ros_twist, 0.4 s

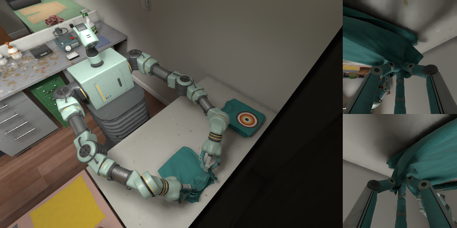R 752 -73 76, 33 52 -79, -46 82 35, 1, tips 0 -9 145, 8 4 144, -2 7 143. L 753 58 80, 30 -64 -71, 64 68 -35, 0, tips 0 15 144, 6 -1 142, -3 -1 141. Base. Camera 896 -237 901, -48 39 -78, 69 72 -6

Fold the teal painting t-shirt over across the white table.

right_twist: {linear: {x: 0.001, y: 0.001, z: -0.002}, angular: {x: 0.01, y: -0.01, z: 0.01}}
right_gripper: {position: 0.031}
right_thumb: {thumb_x: 0.000, thumb_y: 0.000, thumb_z: 0.000}
right_index: {index_x: 0.000, index_y: 0.000, index_z: 0.000}
right_middle: {middle_x: 0.000, middle_y: 0.000, middle_z: 0.000}
left_twist: {linear: {x: 0.000, y: -0.005, z: -0.002}, angular: {x: -0.03, y: -0.02, z: -0.08}}
left_gripper: {position: 0.024}
left_thumb: {thumb_x: 0.000, thumb_y: 0.000, thumb_z: 0.000}
left_index: {index_x: 0.000, index_y: 0.000, index_z: 0.000}
left_middle: {middle_x: 0.000, middle_y: 0.000, middle_z: 0.000}
cmd_vel: {linear: {x: 0.000, y: 0.000}, angular: {z: 0.000}}
